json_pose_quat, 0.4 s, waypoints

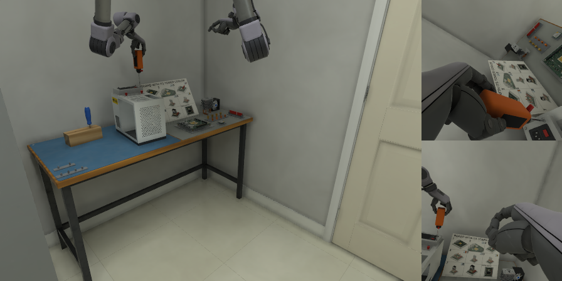R 419 -140 1331, 13 60 -79, 75 46 47, 0, tips 33 78 95, 26 110 121, 5 40 64, -11 38 58, -27 36 55. L 521 340 1225, 17 23 -96, -86 51 -3, 35, tips 17 -20 124, 23 -71 126, 5 -69 125, -12 -43 55, -28 -40 51. Base. Camera -1040 -328 1353, 91 13 -38, 14 -99 1
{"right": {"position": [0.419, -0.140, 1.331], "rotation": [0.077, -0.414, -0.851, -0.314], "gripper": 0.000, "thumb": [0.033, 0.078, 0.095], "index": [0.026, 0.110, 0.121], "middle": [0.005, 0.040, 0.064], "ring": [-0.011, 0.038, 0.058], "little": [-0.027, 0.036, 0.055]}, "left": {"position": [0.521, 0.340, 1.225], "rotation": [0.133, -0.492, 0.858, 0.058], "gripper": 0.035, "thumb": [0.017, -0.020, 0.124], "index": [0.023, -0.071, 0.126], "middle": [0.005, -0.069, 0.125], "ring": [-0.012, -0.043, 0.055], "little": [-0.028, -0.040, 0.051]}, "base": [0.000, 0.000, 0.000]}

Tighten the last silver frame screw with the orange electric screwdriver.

{"right": {"position": [0.418, -0.141, 1.331], "rotation": [0.077, -0.414, -0.851, -0.313], "little": [-0.027, 0.035, 0.055]}, "left": {"position": [0.520, 0.339, 1.221], "rotation": [0.132, -0.504, 0.851, 0.059], "gripper": 0.020, "thumb": [0.013, -0.064, 0.105], "index": [0.021, -0.045, 0.117], "middle": [0.005, -0.048, 0.116], "little": [-0.027, -0.040, 0.051]}}
